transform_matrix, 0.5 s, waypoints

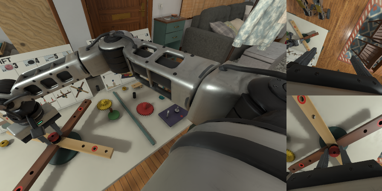R 479 24 92, 0 0 -100, -27 96 0, 33. L 340 406 546, 0 0 -100, 0 100 0, 110. Base. Head -45 44. Camera 98 -58 500, 51 -51 -69, -71 -71 0
right matrix: -0.964 -0.266 0.004 0.479 -0.266 0.964 0.001 0.024 -0.004 0.000 -1.000 0.092; gripper: 0.033
left matrix: -1.000 -0.002 0.001 0.340 -0.002 1.000 0.000 0.406 -0.001 0.000 -1.000 0.546; gripper: 0.110
base: 0.000 0.000 0.000
head: -0.784 0.762

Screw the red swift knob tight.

right matrix: -0.693 0.721 0.003 0.479 0.721 0.693 -0.003 0.023 -0.004 0.000 -1.000 0.092; gripper: 0.023
head: -0.781 0.762
